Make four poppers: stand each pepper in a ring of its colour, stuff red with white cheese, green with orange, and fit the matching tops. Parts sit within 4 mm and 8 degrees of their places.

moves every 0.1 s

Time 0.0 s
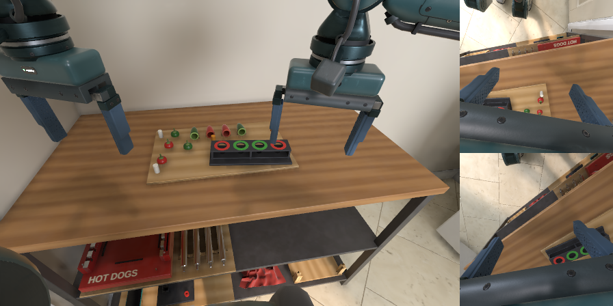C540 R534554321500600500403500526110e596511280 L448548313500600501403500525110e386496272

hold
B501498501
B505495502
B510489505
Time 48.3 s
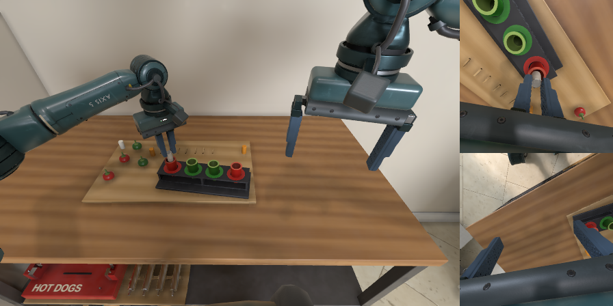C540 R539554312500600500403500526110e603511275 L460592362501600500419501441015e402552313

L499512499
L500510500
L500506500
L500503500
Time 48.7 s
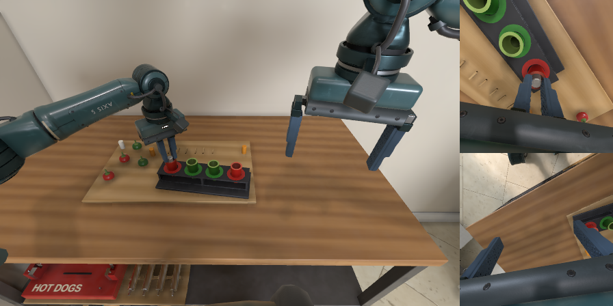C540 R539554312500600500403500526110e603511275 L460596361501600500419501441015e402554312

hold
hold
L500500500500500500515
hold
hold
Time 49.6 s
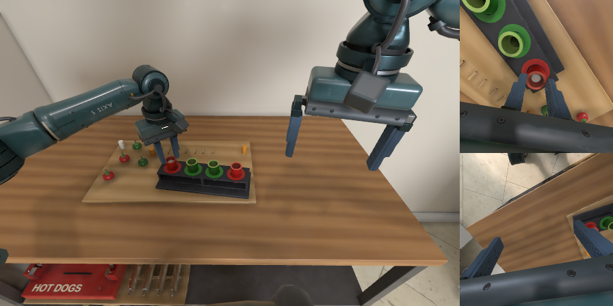C540 R539554312500600500403500526110e603511275 L460596361501600500419501441030e402554312

L491490510
L482490520
L474497530
L469506535
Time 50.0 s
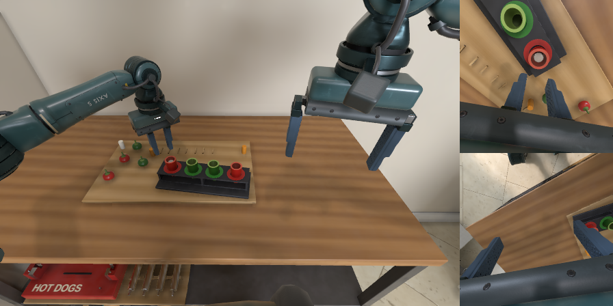C540 R539554312500600500403500526110e603511275 L453593369501600500419501441030e403552313

L467512536
L468514533
L472514530501500501500
L478513524
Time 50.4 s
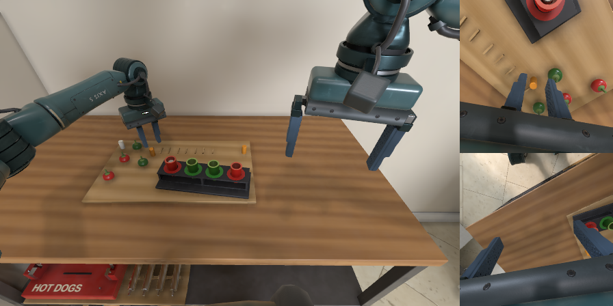C540 R539554312500600500403500526110e603511275 L442598381501600499419501441030e406552315

L486512517
L492509509
L497505503
hold
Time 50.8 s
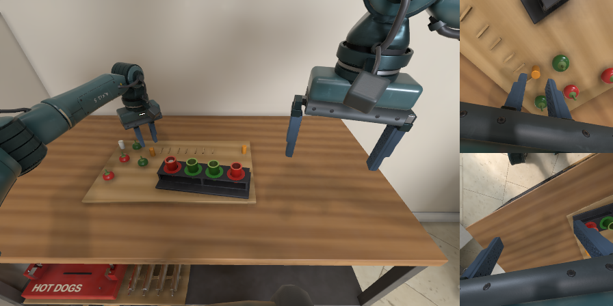C540 R539554312500600500403500526110e603511275 L437602388501600500419501441030e409552317

L500500500
hold
L500504501
L501513501
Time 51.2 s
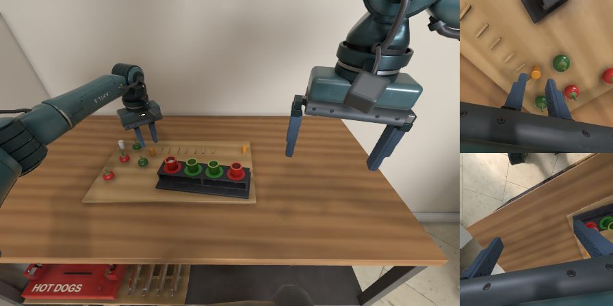C540 R539554312500600500403500526110e603511275 L437603388501600500419501441030e409553317

L501518501
L501517501
L500512500
hold
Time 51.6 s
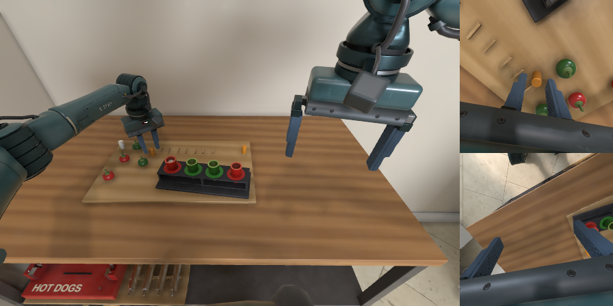C540 R539554312500600500403500526110e603511275 L437609388501600500419500441030e410555317

hold
hold
L500500500500500500484
hold
hold
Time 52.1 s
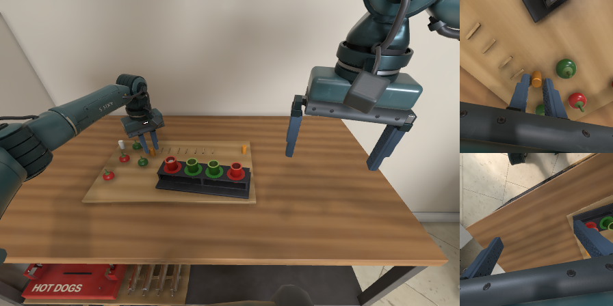C540 R539554312500600500403500526110e603511275 L437610388501600500419501441018e410555317

hold
L505494497
L514483491500500500497
L524474483
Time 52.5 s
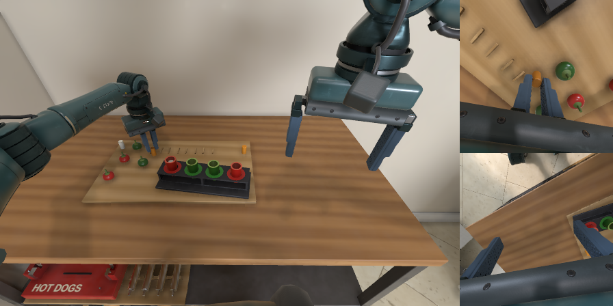C540 R539554312500600500403500526110e603511275 L439607387501600500419501441015e409555316

L533471476500500500496
L539471472499500500509
L541471471499500500490
L541472471
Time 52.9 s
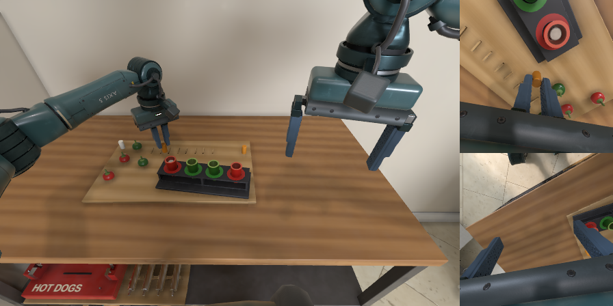C540 R539554312500600500403500526110e603511275 L454595375500600500419500441015e407552316

L541472470499500499509
L541476471
L540483472e511491507
L531495477e507489505
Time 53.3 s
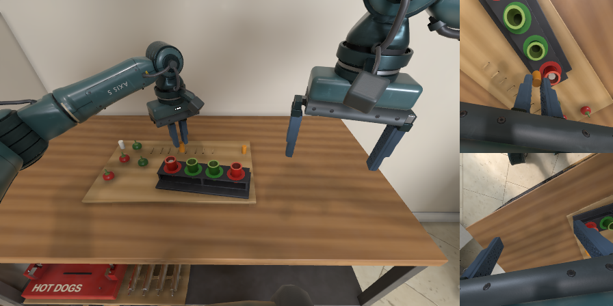C540 R539554312500600500403500526110e603511275 L468585365500600500419501441014e411549318

L516501488
R500500500
hold
R500500500 L500502500
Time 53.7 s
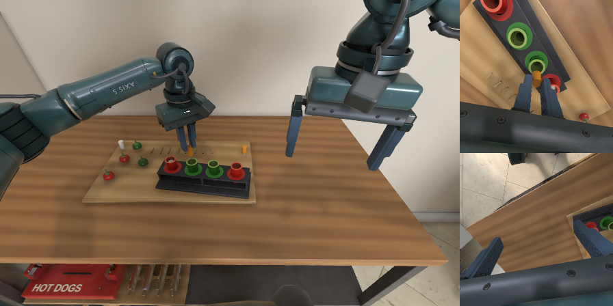C540 R539554312500600500403500526110e603511275 L474585360500600500419500441014e412547319

L502506498
L503510497
hold
L501503500
